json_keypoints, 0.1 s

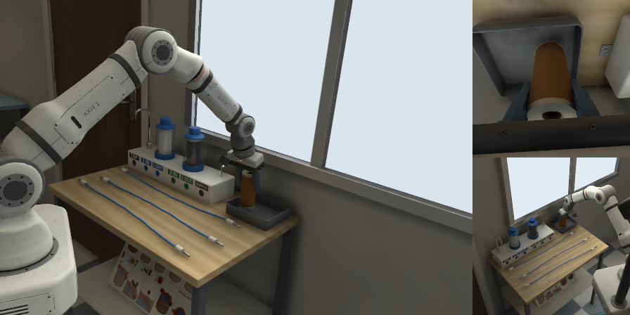R 724 225 112, 31 14 -94, -43 90 0, 49. Camera 134 -813 616, 43 84 -33, 90 -43 8
{"arm": {"points": [687.2, 208.0, 224.5, 738.9, 194.2, 111.7, 709.4, 256.0, 111.5]}}

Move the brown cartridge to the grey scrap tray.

{"arm": {"points": [686.4, 208.3, 203.1, 737.4, 196.2, 90.4, 709.4, 254.7, 90.1]}}
